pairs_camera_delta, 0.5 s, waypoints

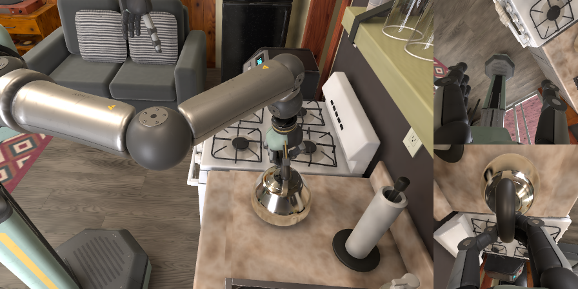R 192 37 805, 19 57 80, -98 11 16, 0, tips 0 -12 142, 23 -1 144, 0 5 146, -23 19 146. L -226 -325 881, -1 73 68, 68 50 -53, 126, tips 0 76 145, 23 -74 147, 0 -74 147, -23 -74 147. Camera 1640, 0 -73 -68

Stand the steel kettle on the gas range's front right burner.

R: position x=-20 y=-79 z=+13 rotation rx=+0.0 ry=+8.4 rz=+7.5 thumb thumb_x=+0 thumb_y=+18 thumb_z=-9 index index_x=+0 index_y=-7 index_z=-4 middle middle_x=+0 middle_y=-14 middle_z=-7 ring ring_x=+0 ring_y=-17 ring_z=-6 | L: position x=-2 y=+0 z=+0
